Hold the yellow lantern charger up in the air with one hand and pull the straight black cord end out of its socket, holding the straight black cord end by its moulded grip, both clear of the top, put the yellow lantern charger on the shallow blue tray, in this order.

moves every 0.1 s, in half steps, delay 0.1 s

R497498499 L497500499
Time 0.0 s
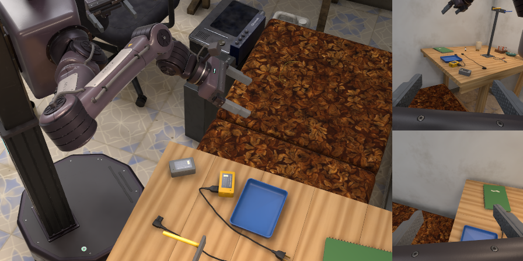C552 R534756475586550486491488401110e436715422 L439791585556507418417499444110e323783630

R497502499 L497502499
R497510499e502512499 L497510499e500512500
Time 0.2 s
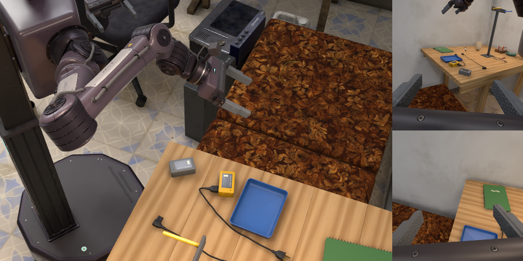C552 R534756475586550486491488401110e436715422 L439791585556507418417499444110e323783630

R497522499e502524499 L497522499e501526502
R497532499e500536500 L500532500e501536502
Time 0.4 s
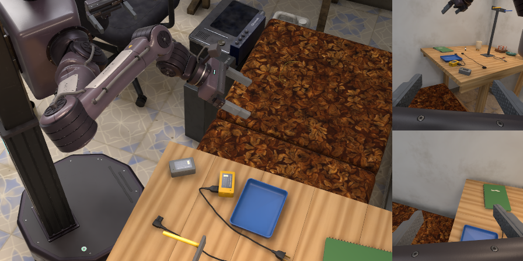C552 R534758475586550486491488401110e436716422 L438793585556507418417499444110e323784630

R497540499e500540500 L500540500e501540502
R497550499e502542499 L497550499e500542500
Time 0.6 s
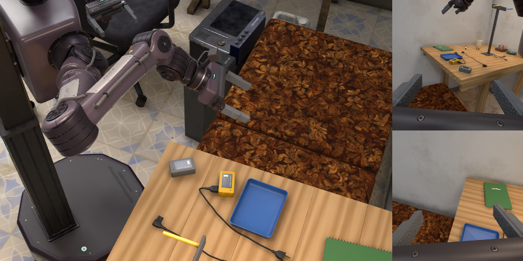C552 R534761475586550486491488401110e436720422 L439796585556507418417499444110e323788630

R497548499e503540501 L497550499e500540500
R497542499e502540499 L497544499e500540500
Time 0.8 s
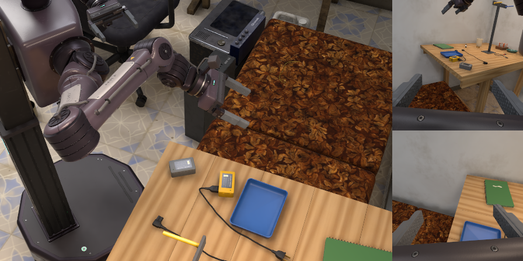C552 R534768475586550486491488401110e436725422 L439803585556507418417499444110e323792630

R497536499e500540500 L497536499e500540500
R498536501e500540500 L497536499e500540500
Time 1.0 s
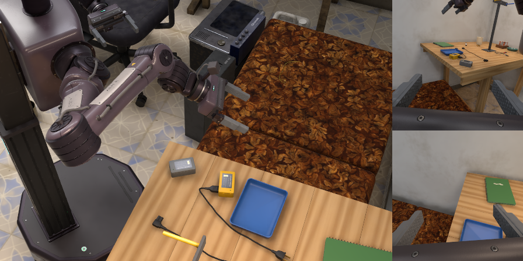C552 R534773475586550486491488401110e436729422 L439808585556507418417499444110e323796630

R499538498e503540501 L498540501e501542502
R499540498e502542499 L498542501e501542502
